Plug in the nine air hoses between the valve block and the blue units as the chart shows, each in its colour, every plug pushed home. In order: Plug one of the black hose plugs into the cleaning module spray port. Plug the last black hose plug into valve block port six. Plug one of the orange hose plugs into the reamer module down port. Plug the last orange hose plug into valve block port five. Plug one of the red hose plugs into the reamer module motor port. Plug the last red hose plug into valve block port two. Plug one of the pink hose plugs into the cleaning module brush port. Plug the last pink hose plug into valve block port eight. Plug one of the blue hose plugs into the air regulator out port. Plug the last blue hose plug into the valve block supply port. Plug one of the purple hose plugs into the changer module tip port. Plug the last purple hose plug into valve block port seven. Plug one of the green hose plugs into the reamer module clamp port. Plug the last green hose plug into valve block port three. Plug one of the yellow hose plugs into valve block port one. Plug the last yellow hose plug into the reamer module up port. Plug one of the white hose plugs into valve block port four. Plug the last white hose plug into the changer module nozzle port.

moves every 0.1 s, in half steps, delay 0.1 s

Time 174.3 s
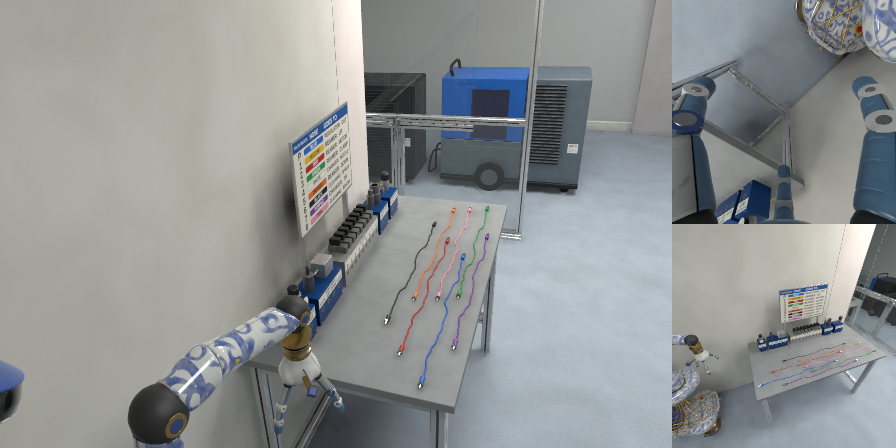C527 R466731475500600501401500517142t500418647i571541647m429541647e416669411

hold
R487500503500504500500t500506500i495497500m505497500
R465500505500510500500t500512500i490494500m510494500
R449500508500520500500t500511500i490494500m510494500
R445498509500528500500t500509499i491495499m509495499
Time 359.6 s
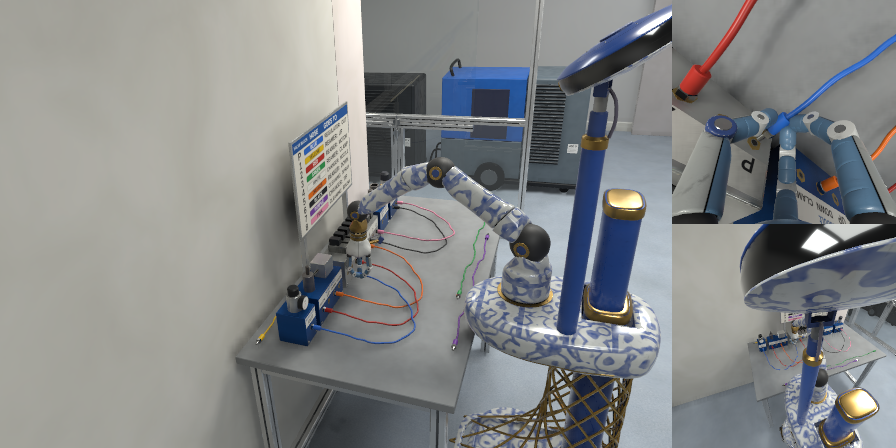C527 R502767668497600501492501400009t500484646i507510644m496507642e570665641

R488500504
R493500504504500507500
R496500501506500513500
hold
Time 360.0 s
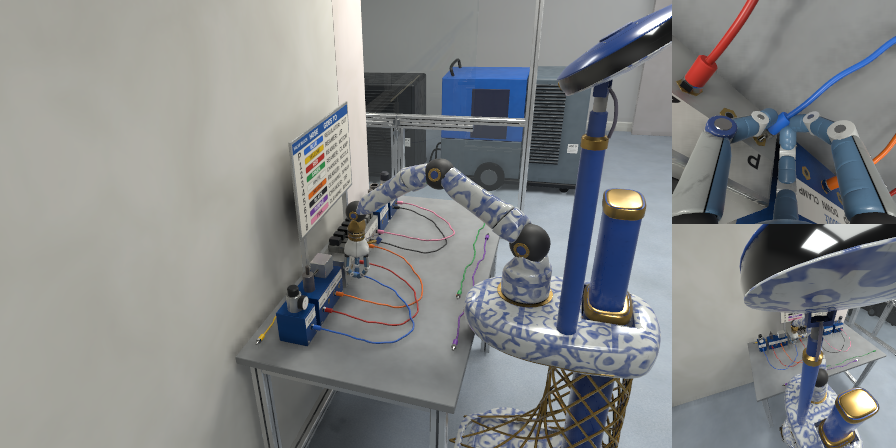C527 R501767669492600503492502400009t500484646i507510644m496508642e571665641

R497500500501500504500t500526485i477481480m518484484
R498498501501500502500t500529482i474479476m521483480
Rt500531479i471477472m524481476
hold
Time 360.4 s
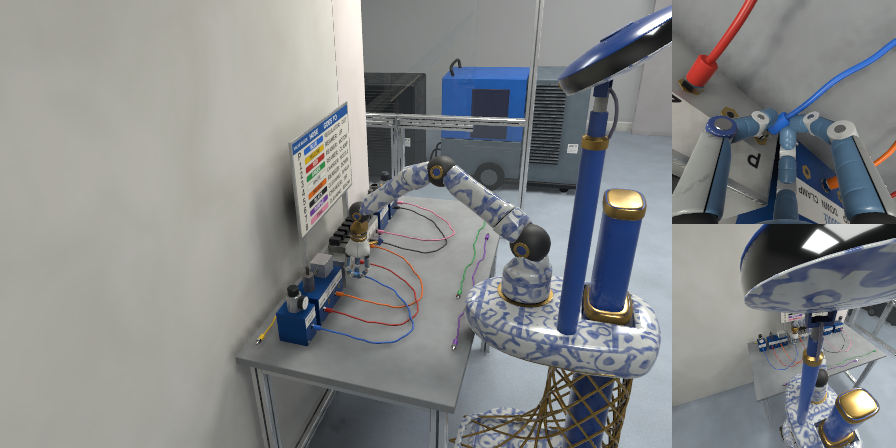C527 R501768669491599504492503400009t500484646i507510644m496508642e571664641

R497498500504502507500
R499496498506504521500
R499494498510504528500
R500494500511504532500
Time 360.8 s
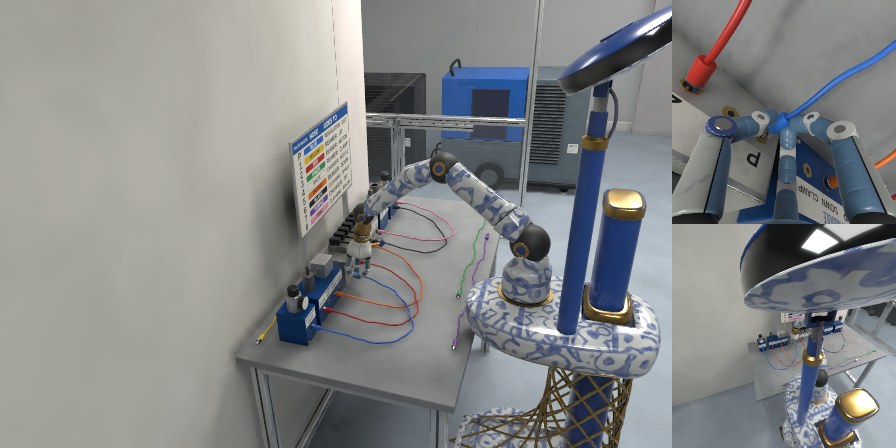C527 R501768669480598508489506401009t500484646i507510644m496508642e575659640

R499494498511504532500
R500494500511504532500
R496494501
R490494503499500498500
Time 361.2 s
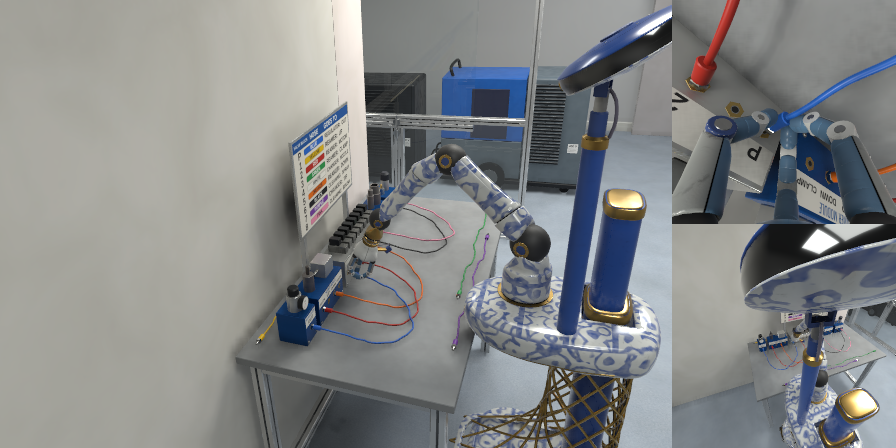C527 R501767669462591516485510402008t500484646i507510644m497508642e578653638

R484494505496500488500
R479496506
R477496506
R474496506t500530480
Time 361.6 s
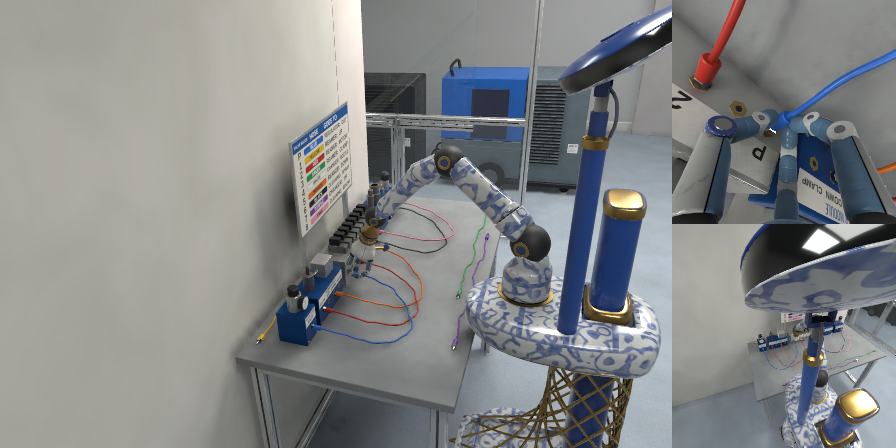C527 R499767670468594513485509402008t500485645i507511644m497508642e577656639

R474498503
R476498502501498502500t500529481
R485500497
R493500495
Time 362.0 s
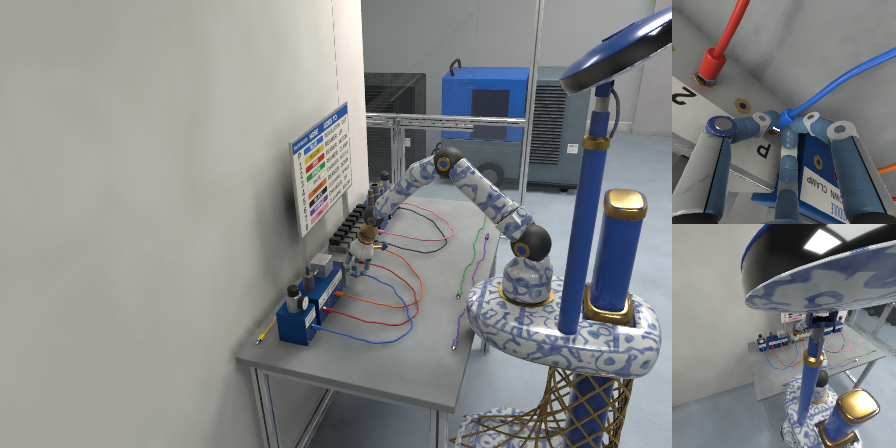C527 R498767670468594514485509402008t500486644i507511644m497509642e576656639

R501500494
R503502495
R503500495
R502500493
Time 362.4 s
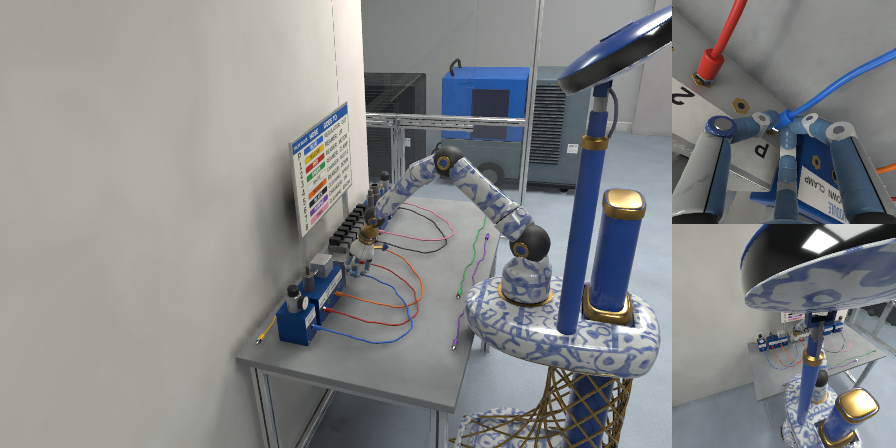C527 R499767670467593514485510402007t500486645i505511643m496508643e577655639

R501500494
hold
hold
hold
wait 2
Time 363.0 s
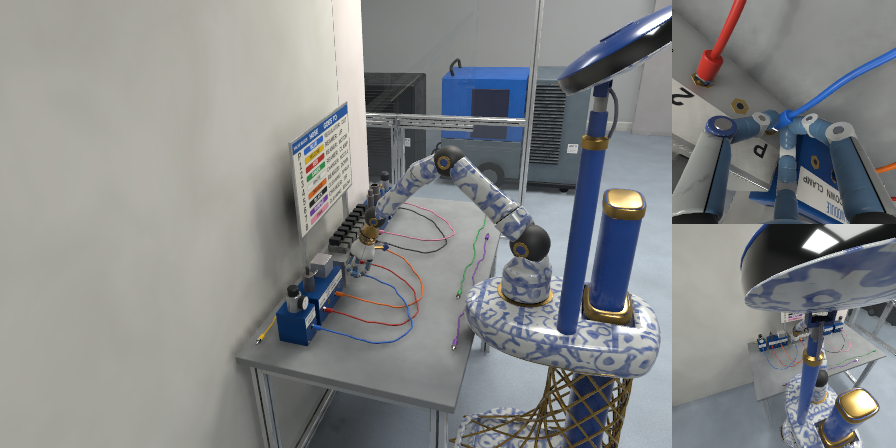C527 R499767670467593514485510402007t500486645i505511643m496508643e577655639

R496500495
R491498495
R485498497
R480500501
R477500501
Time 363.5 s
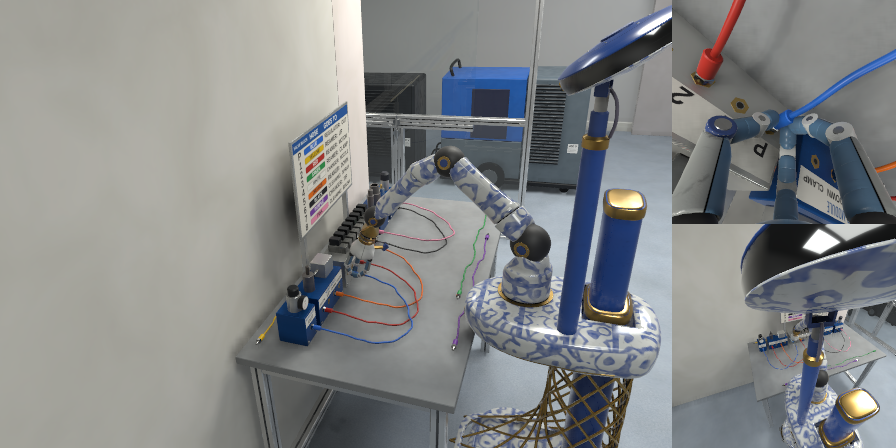C527 R498766670468594514485509402007t500486645i505511644m496508642e576656639

R477500501
R479500499
hold
R492502496
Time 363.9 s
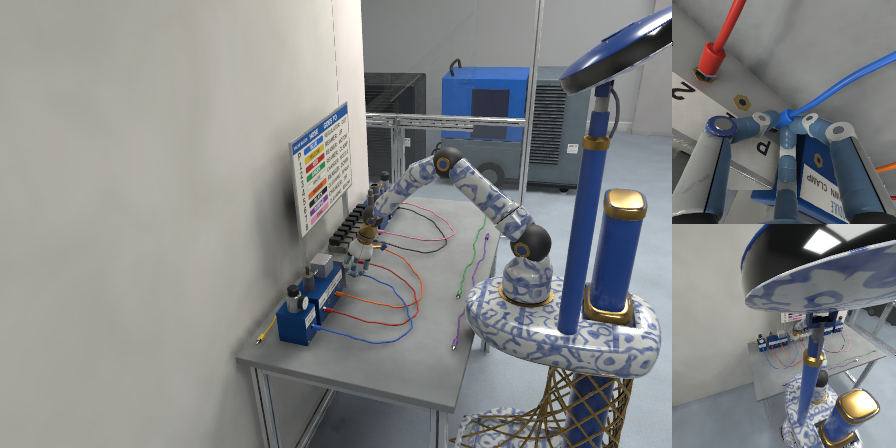C527 R497766670467594514485510402007t500486644i505511644m496508642e576656639

R501502494
R506502492
R511502491
Ri475478473
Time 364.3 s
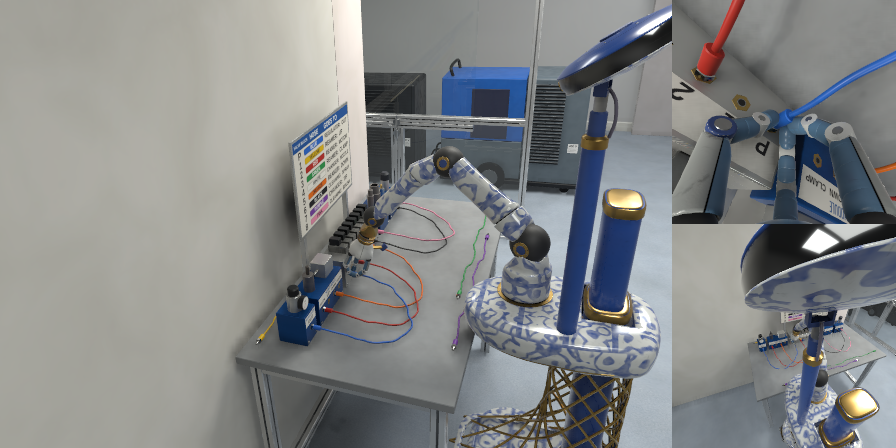C527 R498766670467593514485510402006t500486645i504510643m495507643e576655638

Rm526482474
R508500494
hold
Rt500523487i480484482m521485482
Rt500508496i493494495m508495495
R506500495t500499500i501500500m500501500
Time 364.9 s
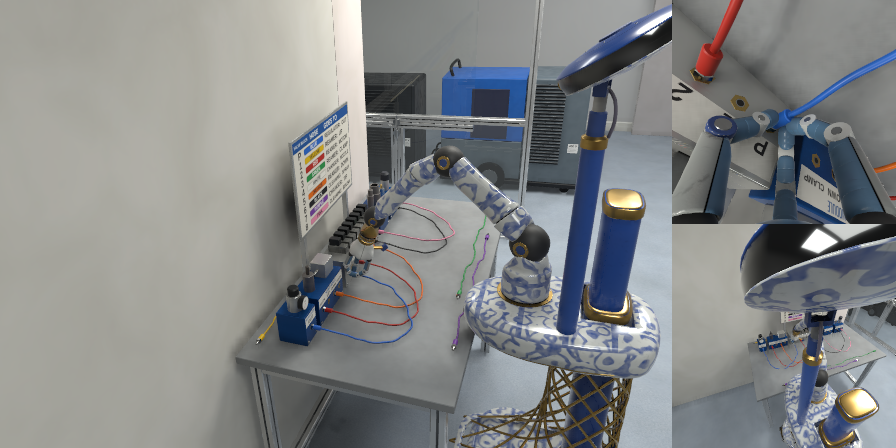C527 R498766669466593514485510402007t500484646i503510643m493506643e577655639

Ri501501500m499501500
R505502496499500498500t500499499i502501500m499502500
Rt500499500i502501500m499502500
Rt500499500
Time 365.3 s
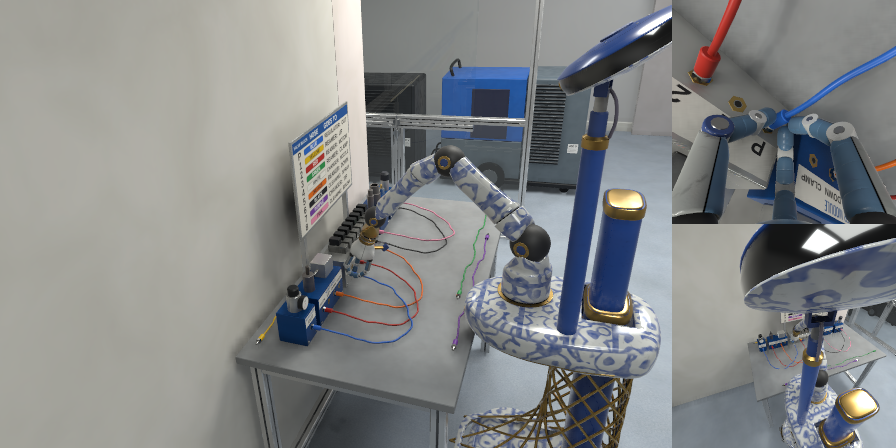C527 R499767669467593514485509402012t500481646i506511644m491507644e577655639

R500500500t500500499
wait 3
Rt500496502i506496503m496499503
Ri504494503m498498503
hold
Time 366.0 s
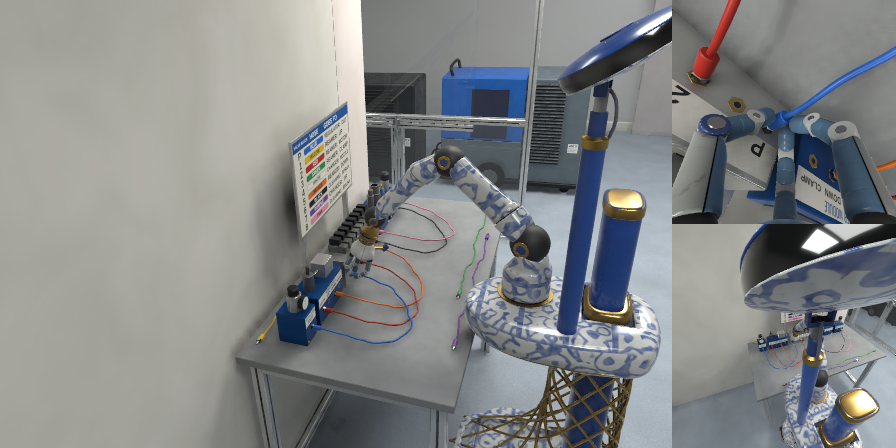C527 R499767669467594513485509401016t500479646i509510645m489508645e577655639

Ri503499501m503498501
Rm504497500
Rm505497500
Rm505497500
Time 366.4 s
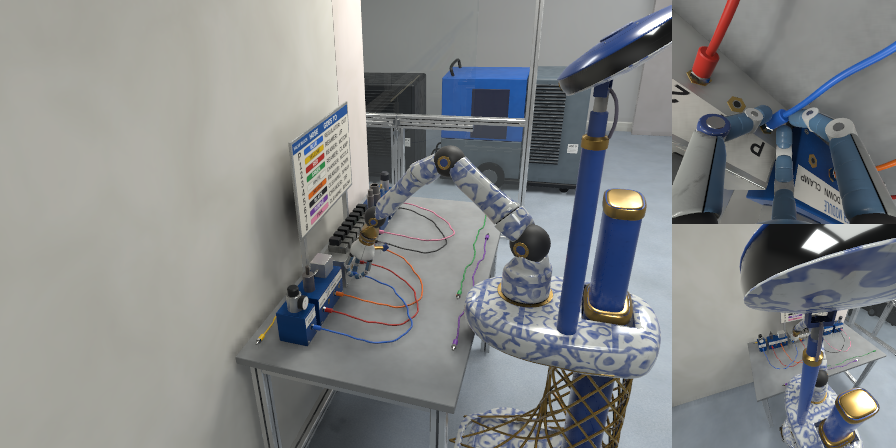C527 R499767669467593514485509401016t500477647i513508647m491505647e577655639

Rt500506498i493495497m507496496
Rt500519491i477486485m522487483
Rt500529483i466480471m533481468
Rt500524487i472483477m526483476
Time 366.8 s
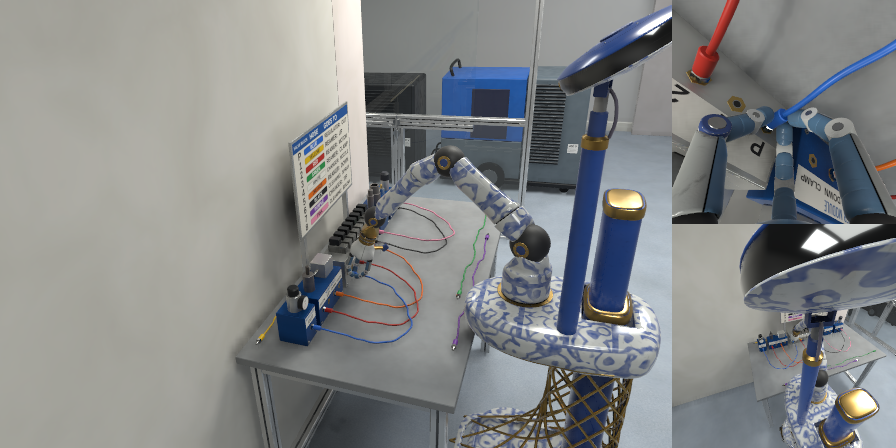C527 R499767669467594513486509401008t500481646i509506646m497504645e577655639

Rt500521489i475485480m522485480
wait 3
R498500501
hold
R494500502t500522488i474483478m524484478
R491500505t500525486i471482474m527482474
R488500504t500528484i468480470m529480470
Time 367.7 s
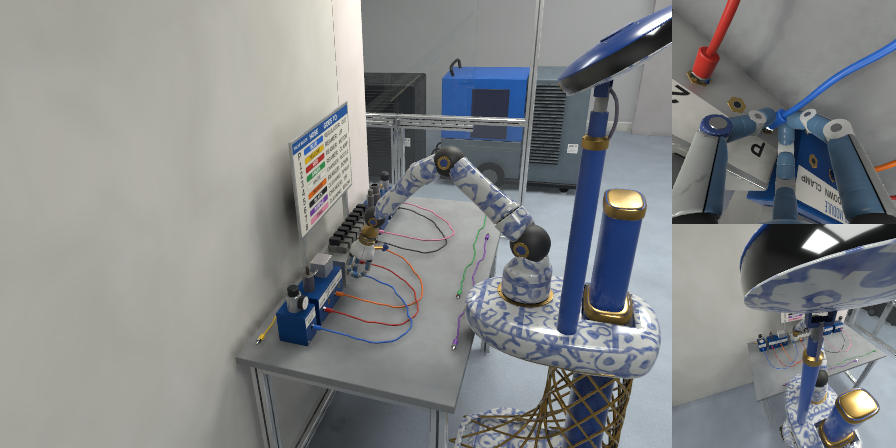C527 R499767669468594513485509401007t500482645i509507645m498504644e576656639

R487500506t500529482i466479467m529480468
R490500503m529479468
R496500501m529479468
R497500500i467478468
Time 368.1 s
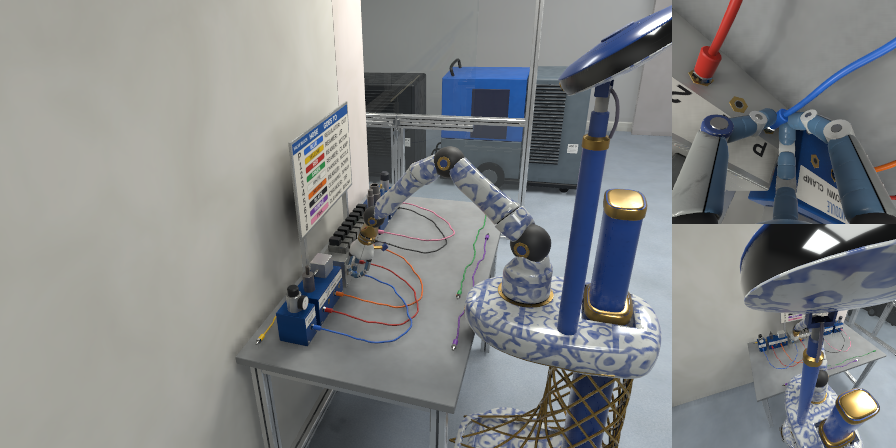C527 R498767669468594513485509402006t500483645i508507645m499505644e576656639

R499500498
R499500498
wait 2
Rt500515493i481488487m517488486
Rt500499500i499500500m501500500
Ri501500500m499500500
